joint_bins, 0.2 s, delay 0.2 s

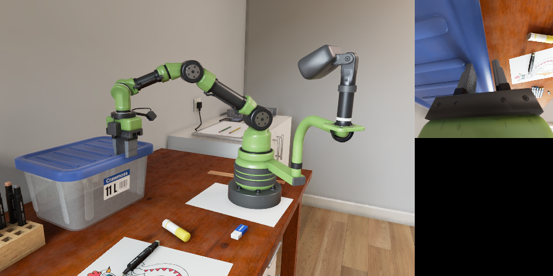R joints 4 51 61 -23 80 -68, 412 -29 191, 1 0 -100, -66 75 -1, 34. Camera 451 887 448, -30 -93 -24, -95 30 0

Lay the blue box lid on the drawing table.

129 128 123 127 135 124 0
